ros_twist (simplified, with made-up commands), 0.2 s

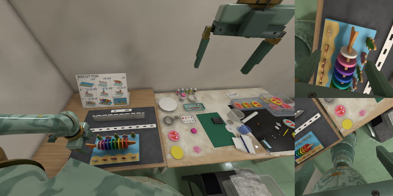R 398 -105 594, 0 0 -100, 0 -100 0, 110. L 207 367 190, 2 0 -100, 94 34 2, 79. Base. Camera 105 22 722, 67 18 -71, 26 -96 0

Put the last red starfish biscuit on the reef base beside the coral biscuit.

right_twist: {linear: {x: 0.000, y: 0.000, z: 0.000}, angular: {x: 0.00, y: 0.00, z: 0.00}}
right_gripper: {position: 0.110}
left_twist: {linear: {x: 0.059, y: 0.123, z: 0.099}, angular: {x: -0.03, y: 0.05, z: 0.00}}
left_gripper: {position: 0.103}
cmd_vel: {linear: {x: 0.000, y: 0.000}, angular: {z: 0.00}}
